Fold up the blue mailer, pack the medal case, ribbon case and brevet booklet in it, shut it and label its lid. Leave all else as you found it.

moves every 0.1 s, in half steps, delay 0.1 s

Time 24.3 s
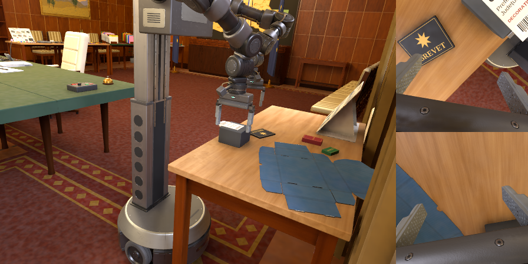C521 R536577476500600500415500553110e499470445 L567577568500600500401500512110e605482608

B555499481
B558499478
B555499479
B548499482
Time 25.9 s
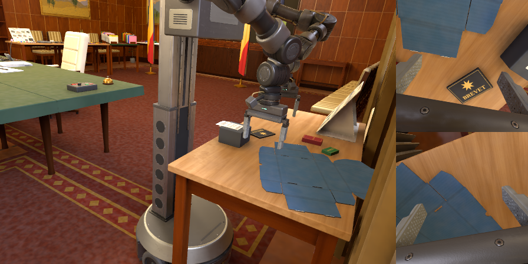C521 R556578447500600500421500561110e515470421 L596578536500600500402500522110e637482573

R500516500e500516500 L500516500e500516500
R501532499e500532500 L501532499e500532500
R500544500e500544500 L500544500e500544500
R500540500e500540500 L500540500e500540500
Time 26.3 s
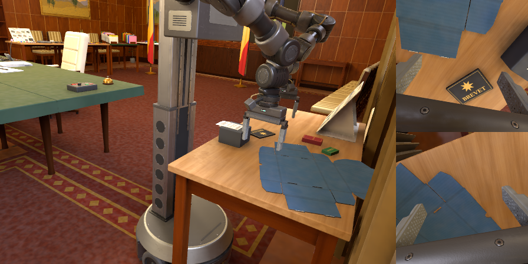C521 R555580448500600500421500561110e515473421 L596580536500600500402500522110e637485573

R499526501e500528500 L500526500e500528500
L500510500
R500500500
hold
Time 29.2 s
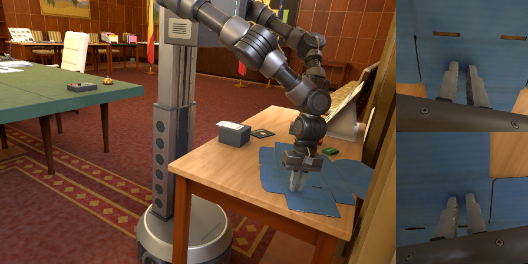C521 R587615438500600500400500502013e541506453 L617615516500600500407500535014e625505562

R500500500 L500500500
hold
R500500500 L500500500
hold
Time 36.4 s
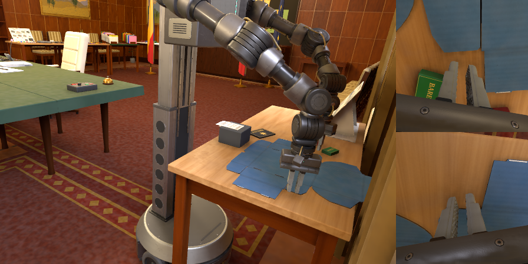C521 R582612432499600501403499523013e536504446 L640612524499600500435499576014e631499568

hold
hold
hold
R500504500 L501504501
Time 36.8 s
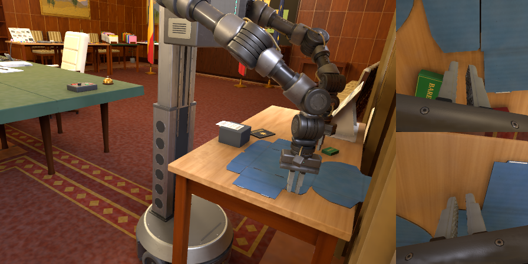C521 R582612432500600500403500524013e536504446 L640612524500600500435500576014e631499568

R500508500 L500508500
R500510500 L499510499
R500510500 L499512499
R500510500 L500512500
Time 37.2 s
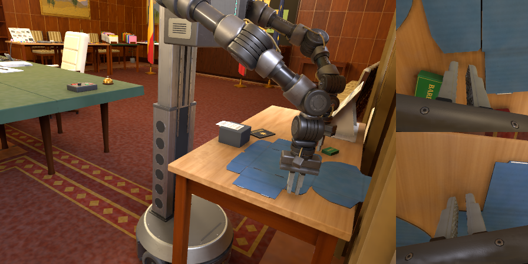C521 R583613432500600500403500524013e536506447 L640613524500600500435500576014e630501567

R500512500 L500512500
R500512500 L500510500
R499510499 L500510500
R501510499 L500510500
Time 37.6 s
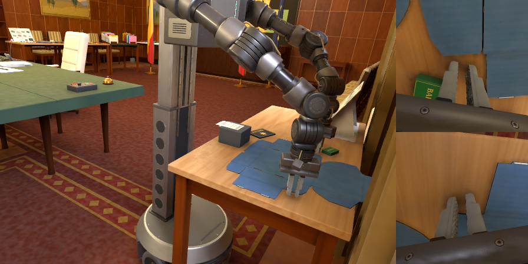C521 R583615432500600501403500524013e537507449 L640615524499600500435500576014e629502567

R500510500 L499510499
R500498500 L500500500
hold
hold
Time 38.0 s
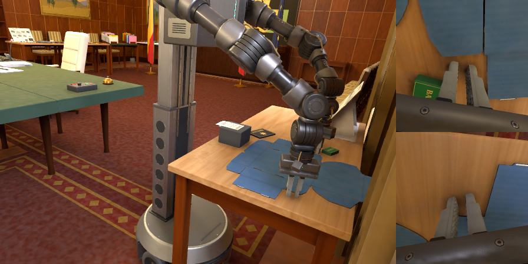C521 R582616431500600500403500524013e537508450 L640616524500600500435500576014e629503567

hold
hold
R499500501
R500500503 L499500499
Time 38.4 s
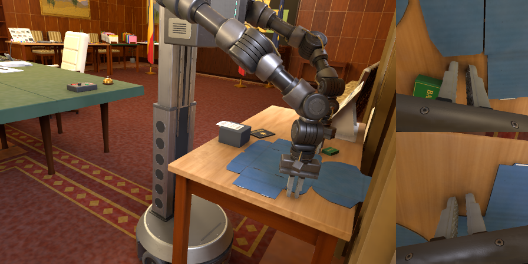C521 R583616431500600500403500524013e537508450 L640616524500600500435500576014e629503567

R504502507 L496500493
R508500512 L492500488499500499500
R509500516499500499500 L489500486
R509500516 L490500487
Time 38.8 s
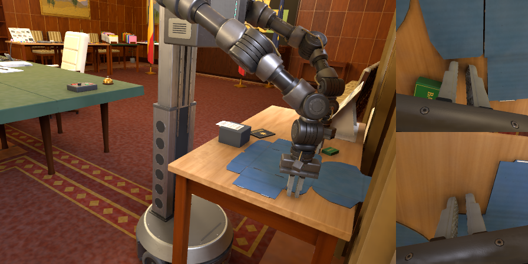C521 R584616433500600500403500524013e538508451 L639616523500600500435500576014e628503566

L493500490
R504500507500500497500 L495500491499500499500
R503498509495508489500 L493496493492492491500
R504492510491518479500 L492490491485482481500
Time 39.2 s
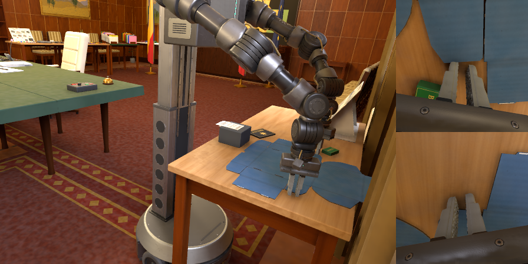C521 R584616434501600498403501525013e536507448 L639616522502600500435501576013e628503566

R504488513490526471500 L492486491479474478500
R504484513491530470500 L490484490477470478500
R505486514494532473500 L489486491478468482500
R505488514496534476500 L489488491479466487500
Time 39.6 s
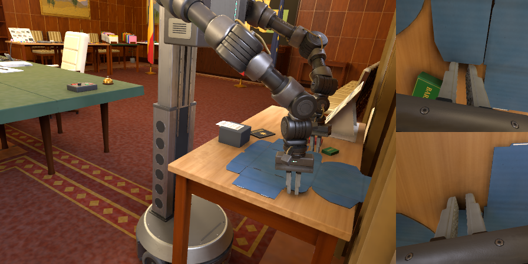C521 R584614434515598489410519540013e524507436 L638613521517598490424519562013e632503574

R505488514503536480500 L492488491483464494500
R505484511508536485500 L492486491486464500500
R507474516507524490500 L489474486489474502500e507490504
R513464523504510496500 L485462478e507480493
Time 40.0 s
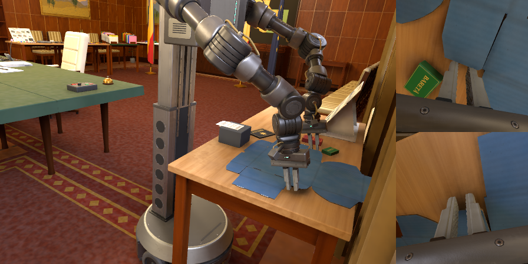C521 R584611435523596484423527558013e518508434 L637611521524596487414527544013e633505577

R520458530 L481456471
R523462536503500500500 L477460464
R526468542504500502500 L474468458501500504500
R530476549507500504500e540486520 L470474451503500509500
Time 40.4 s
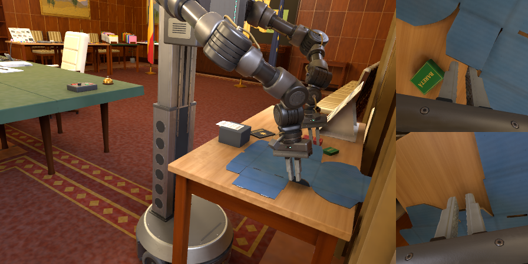C521 R586604439523596484426528562013e519505432 L635604518525596486412528538013e634500575

R535486555512500516500 L466484444508500517500
R539494559516500523500 L464494441515500524500
R540508566518500527500 L461508435518500527500
R538526566515500524500 L461526438515500524500
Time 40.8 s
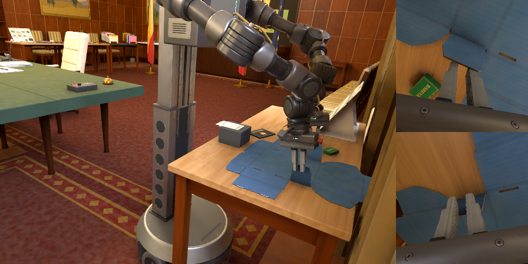C521 R593600450513599492424515563013e534503443 L628600506513599493410515540014e627499560

R534542559512500519500 L463542444509500519500
R530552549508500514500 L469552452507500513500
R520552533504500507500 L480552467
R514546520 L489546480501500501500
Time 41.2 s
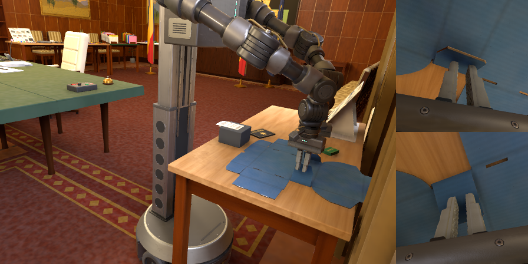C521 R599608461500600500423500564013e548508466 L621608496500600499409501541014e611506546

R504528507 L496528493
hold
hold
hold
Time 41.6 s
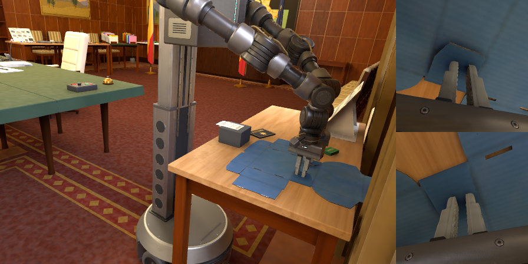C521 R600613463500600500423500564013e550510473 L620613494500600500409501541013e606508543

R495470489 L507468507
R489436480500498500500 L514434517500502500500
R484408468499496499500 L519410526500504500500
R471406472500492500500 L510408540500508500500
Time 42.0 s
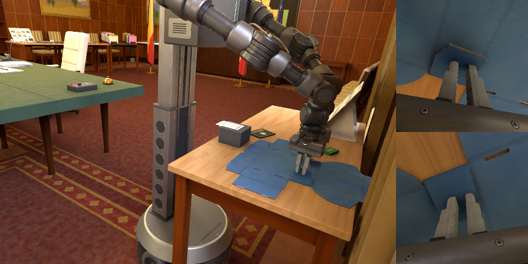C521 R599606460500600500422500563013e545505458 L621606496501600500409501541014e617502549

R448414472500488500500 L501416559500512500500
R415444471500482500500 L489444590500518500500
R386478473500478500500 L474478615501522501500
R366500472501474501500 L466500631501526501500e555498605
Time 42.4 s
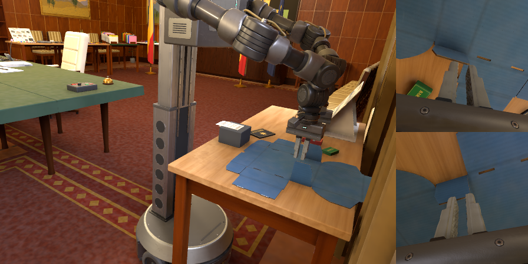C521 R591592456501600499418501557013e536499443 L622592506501600499412501548014e628496560

R364506475501474501500 L462506632501526501500e546500605
R365512479501474501500 L458512630501526501500e534506594
R373522491501474501500 L450524622501526501500e522518584
R382542512501476501500 L436544601501524501500e504538562
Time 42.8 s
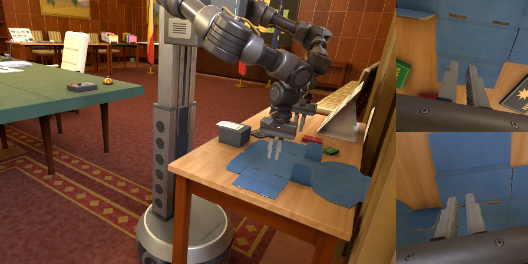C521 R562593450501600499409501541013e510501425 L614593534501600499423501563014e639497584

R393562535500478500500 L423562581501522501500e485562545
R401576549500480500500 L412574567500520500500e472576529
R411574548500482500500 L416572557500518500500
R442550532501488501500 L444548537500512500500
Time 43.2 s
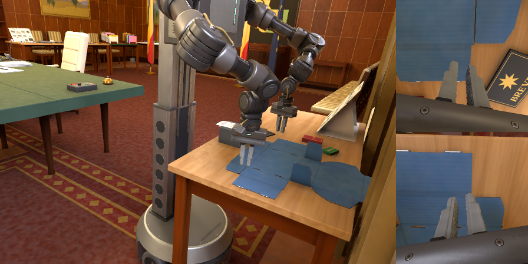C521 R544603456501600499404501529013e500507424 L601603548500600500432500573014e636506590

R477520513 L478520515
hold
hold
hold
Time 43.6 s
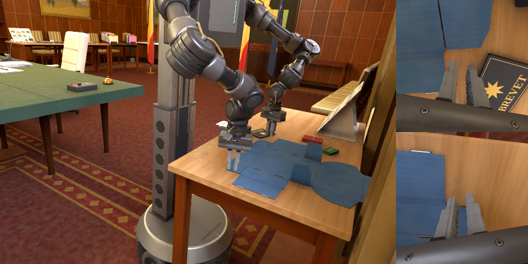C521 R537610460500600500403500523013e495511425 L594609552500600500436501576014e633512591

hold
hold
R499498499
hold
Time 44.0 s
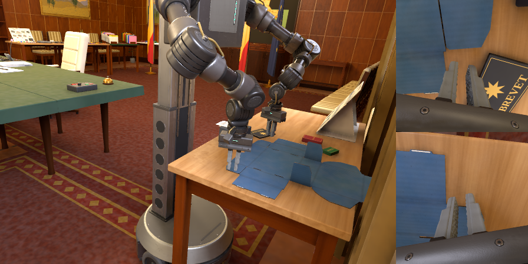C521 R537609460500600500403500524013e495511425 L594609552500600500435500576014e633512591

hold
hold
R499502501 L497502500
R496518501 L496518501
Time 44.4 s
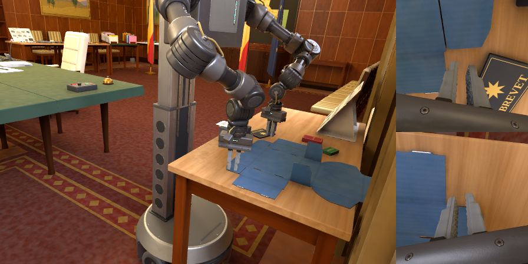C521 R537609460500600500403500524013e495511425 L594609552500600500435500576014e633512591

R493534501 L494534500
R494536500 L496536501
R499526501 L499524499
R504512507 L495512494
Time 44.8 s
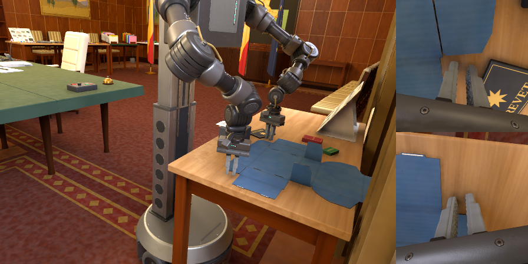C521 R536615460500600500403500524013e495513426 L593615552500600500435500576014e632515591

R507504513 L493504490
R509500516 L489500486
R508500514 L491500484
R507500510 L492500488
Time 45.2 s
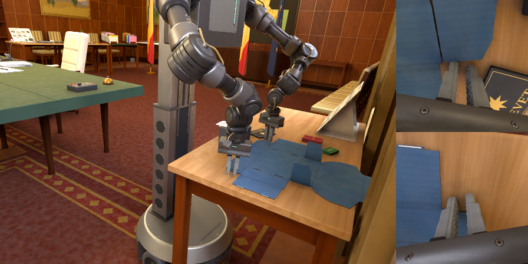C521 R537616462500600500403500523013e496515427 L592616551500600500436500576014e630516590

R504498507500502497500 L495500491499498499500
R503494509496508487500 L495494491492490491500
R504490510489518477500 L493490493484482483500
R502486511488526473500 L490486493478474477500
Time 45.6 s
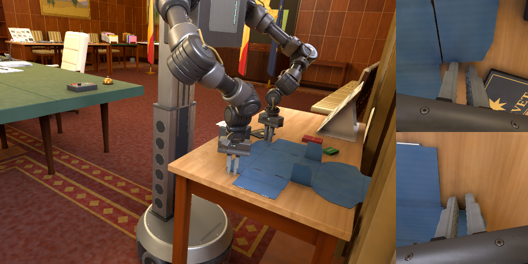C521 R537615462504600497404504527013e495515427 L592615550504600498433504574013e630517588

R504486513490530471500 L490486493478470477500
R502486514494532473500 L489486491478468482500e484518498
R504488513498534474500 L490488490479466487500
R505486511503536480500 L490486493483464494500
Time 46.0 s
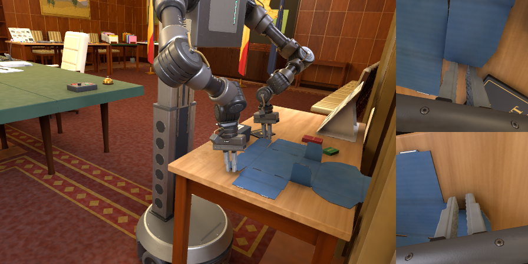C521 R537613463520597486415524547013e485518427 L591613550521597488420524555013e627521589

R504484510506536486500 L490484493486462500500
R507472516506526492500 L489472488489474502500
R512462524 L486462480e497488459
R519456532 L482456470e501470428
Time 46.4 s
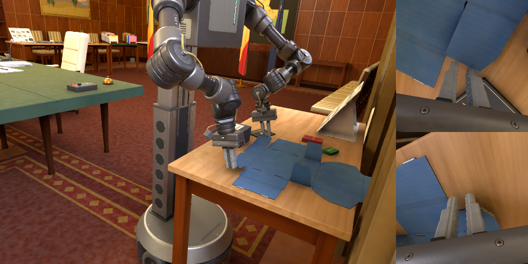C521 R537608465523596484426528561012e483519427 L590608549524596486412528539013e625522587

R523460536504500499500 L480458464499500501500e496462411
R528468542506500500500 L474466458500498503500e491460409
R531476548507500504500 L472474452503498509500e490458419
R537484556511500514500e603488524 L468484448509498516500e495450428
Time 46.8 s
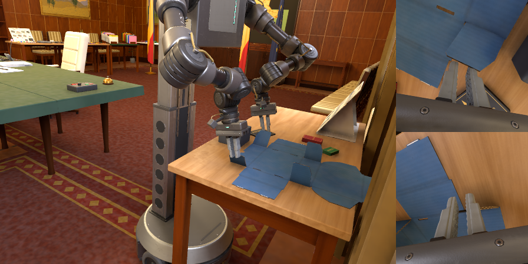C521 R541602470522596485426527562013e491518428 L586602543523596486412527539013e625517575

R539490562516500523500e624468526 L465490442515500524500e499444438
R539506565518500527500e625462533 L462508437515500527500e492464450
R539524562515500524500e608474541 L462524437513500526500
R535542555511500520500e578498548 L464542441511500520500
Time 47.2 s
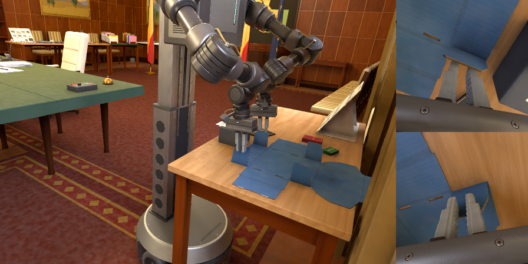C521 R549602483507600496423508563013e516514436 L578602530507600496409508540014e622508560

R530552546508500514500e548520548 L469552452508500514500
R519554535e523530539 L477552467504500507500e466540493
R512546522503500503500 L486546480
R504528510 L495528491
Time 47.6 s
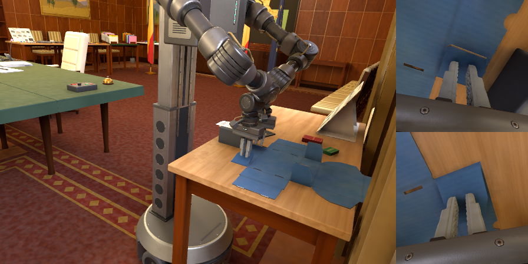C521 R553611490500600499423500564013e522517442 L574611523500600500408500540014e617513558

hold
L500502500
R500500500
hold
R496476493500500500527 L505476506500500500527
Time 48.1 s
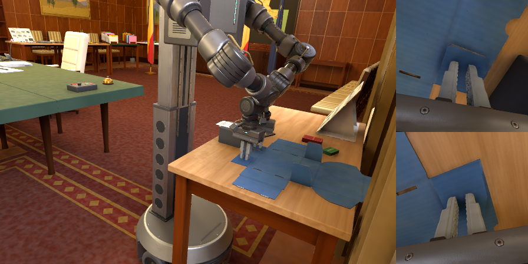C521 R554613491500600500423500564013e523519444 L574613523500600500409500540014e615516558

R492432480e501456466 L515434516500502500500
R490400463500496500500e503426448 L526400525500506500500
R490396454500492500500e499418443 L536396529500510500500e558410503
R492422436500486500500 L556420536500514500500e559414519
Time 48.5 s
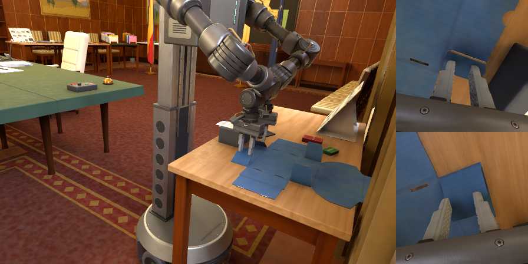C521 R552600486500600500422500562040e523508436 L577600526500600499410500543036e623505559

R501456411500480500500 L584456539501518499500e562434549
R508488386500476500500 L606486543503522500500e563460581
R514502374499474501500 L619504542501526501500e557474595
R516506372500474500500 L623508543500526500500e549480599
